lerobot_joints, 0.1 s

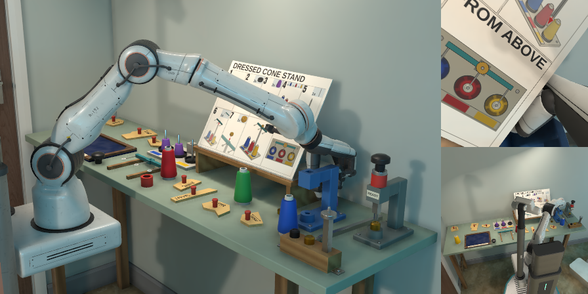R joints 44 35 80 39 45 -89, 679 -423 854, 16 -2 -99, 99 -1 16, 34, tips 21 28 176, 22 105 178, 9 62 106, -15 57 94, -30 55 85. Torso joints 376. Base. Camera -618 -1506 1490, 61 74 -30, 77 -64 0
{"j1.pos": 44.4, "j2.pos": 35.2, "j3.pos": 80.2, "j4.pos": 38.9, "j5.pos": 45.3, "j6.pos": -89.4, "grip.pos": 25, "thumb_x.pos": 21.4, "thumb_y.pos": 27.9, "thumb_z.pos": 176.4, "index_x.pos": 21.5, "index_y.pos": 105.4, "index_z.pos": 178.0, "middle_x.pos": 9.0, "middle_y.pos": 61.7, "middle_z.pos": 105.9, "ring_x.pos": -14.6, "ring_y.pos": 56.7, "ring_z.pos": 93.8, "little_x.pos": -29.9, "little_y.pos": 55.2, "little_z.pos": 84.6, "t1.pos": 375.9, "forward.pos": 0.0, "left.pos": 0.0, "turn_left.pos": 0.0}

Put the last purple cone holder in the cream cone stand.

{"j1.pos": 44.4, "j2.pos": 35.4, "j3.pos": 80.6, "j4.pos": 39.7, "j5.pos": 44.8, "j6.pos": -90.1, "grip.pos": 25, "thumb_x.pos": 21.1, "thumb_y.pos": 28.0, "thumb_z.pos": 176.4, "index_x.pos": 21.7, "index_y.pos": 104.8, "index_z.pos": 178.0, "middle_x.pos": 8.6, "middle_y.pos": 61.9, "middle_z.pos": 105.7, "ring_x.pos": -14.8, "ring_y.pos": 56.7, "ring_z.pos": 93.9, "little_x.pos": -29.9, "little_y.pos": 55.2, "little_z.pos": 84.9, "t1.pos": 375.8, "forward.pos": 0.0, "left.pos": 0.0, "turn_left.pos": 0.0}
